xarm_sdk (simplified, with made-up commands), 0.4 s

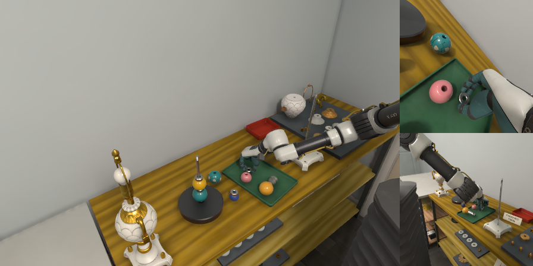R 329 -576 19, 1 0 -100, 76 -65 0, 24, tips 15 27 125, 24 65 126, 6 66 126, -10 40 66, -22 39 60. Base. Camera 578 289 855, -4 -82 -58, -99 9 -6
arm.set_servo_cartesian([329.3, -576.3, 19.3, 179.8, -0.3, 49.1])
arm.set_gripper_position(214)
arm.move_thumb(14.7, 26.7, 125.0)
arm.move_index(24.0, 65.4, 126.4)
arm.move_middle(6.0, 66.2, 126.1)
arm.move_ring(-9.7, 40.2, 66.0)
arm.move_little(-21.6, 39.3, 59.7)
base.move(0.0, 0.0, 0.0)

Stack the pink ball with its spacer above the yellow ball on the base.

arm.set_servo_cartesian([328.9, -576.7, 21.3, 179.9, -0.3, 49.1])
arm.set_gripper_position(78)
arm.move_thumb(15.8, 38.1, 121.5)
arm.move_index(23.1, 59.8, 124.4)
arm.move_middle(6.3, 61.1, 123.9)
arm.move_ring(-9.7, 40.2, 63.1)
arm.move_little(-20.6, 39.3, 57.7)
base.move(0.1, 0.0, 0.0)
